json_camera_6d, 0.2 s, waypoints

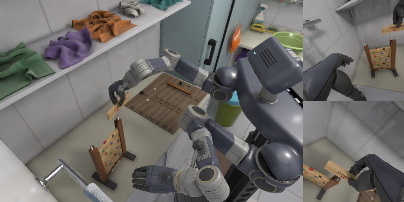R -154 9 912, -4 76 65, -88 -33 34, 6, tips 15 36 124, 24 56 126, 7 57 125, -10 42 56, -22 42 51. L 6 255 671, -19 42 89, 97 22 10, 96, tips 15 12 123, 21 -106 124, 4 -106 125, -13 -107 122, -28 -104 102. Base. Camera 1852, 0 -71 -70
{"right": {"position": [-0.154, 0.009, 0.912], "rotation": [-0.476, 0.559, -0.679, -0.879, -0.333, 0.342], "gripper": 0.006, "thumb": [0.015, 0.036, 0.124], "index": [0.024, 0.056, 0.126], "middle": [0.007, 0.057, 0.125], "ring": [-0.010, 0.042, 0.056], "little": [-0.022, 0.042, 0.051]}, "left": {"position": [0.006, 0.255, 0.671], "rotation": [0.158, -0.880, 0.449, 0.970, 0.224, 0.098], "gripper": 0.096, "thumb": [0.015, 0.012, 0.123], "index": [0.021, -0.106, 0.124], "middle": [0.004, -0.106, 0.125], "ring": [-0.013, -0.107, 0.122], "little": [-0.028, -0.104, 0.102]}, "base": [0.000, 0.000, 0.000]}

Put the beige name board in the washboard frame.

{"right": {"position": [-0.180, 0.042, 0.877], "rotation": [-0.474, 0.552, -0.686, -0.879, -0.337, 0.337], "gripper": 0.000, "thumb": [0.016, 0.047, 0.121], "index": [0.022, 0.050, 0.124], "middle": [0.006, 0.052, 0.123], "ring": [-0.011, 0.042, 0.056], "little": [-0.021, 0.042, 0.051]}, "left": {"position": [0.006, 0.255, 0.671], "rotation": [0.158, -0.880, 0.447, 0.969, 0.225, 0.099], "gripper": 0.096, "thumb": [0.015, 0.012, 0.123], "index": [0.021, -0.106, 0.124], "middle": [0.004, -0.106, 0.125], "ring": [-0.013, -0.107, 0.122], "little": [-0.028, -0.104, 0.102]}, "base": [0.000, 0.000, 0.000]}
